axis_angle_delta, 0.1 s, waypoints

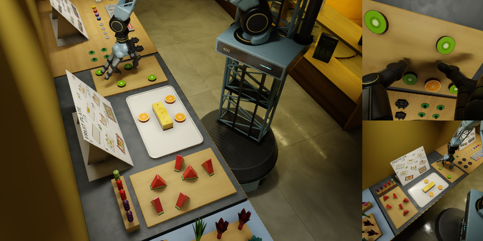R 401 -515 75, 1 0 -100, 94 -35 1, 65, tips 0 -45 176, 30 125 157, 0 43 178, -30 122 159. Base. Camera 1249 510 1129, -52 -41 -75, -61 79 0

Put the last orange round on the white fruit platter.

position: 0.3 -8.0 -0.7; rotation: 0.00 -0.04 1.00 17.0; gripper: 6.5; thumb: 0.0 0.0 0.0; index: 0.0 -0.1 0.0; middle: 0.0 0.0 0.0; ring: 0.0 0.4 -0.3
base: 0.1 0.0 0.0
